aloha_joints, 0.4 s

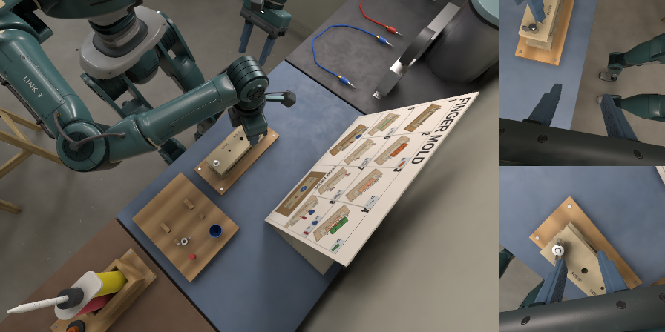R joints 69 17 -73 84 -111 98 7, 488 -43 93, 0 1 -100, 83 -56 -1, 44. L joints 81 58 -87 120 -79 64 -37, 376 120 149, -5 -50 -87, -100 10 0, 56. Torso joints 452. Base. Camera 674 -281 672, -22 26 -94, 80 59 -2
[1.410, 1.008, -1.510, 2.102, -1.377, 1.120, -0.651, 0.51, 1.208, 0.297, -1.270, 1.469, -1.931, 1.702, 0.123, 0.40, 0.452, 0.000, 0.000, 0.000]

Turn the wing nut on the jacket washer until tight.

[1.409, 1.009, -1.510, 2.102, -1.376, 1.120, -0.652, 0.51, 1.224, 0.191, -1.285, 1.369, -1.932, 1.700, 0.136, 0.40, 0.452, 0.000, 0.000, 0.000]
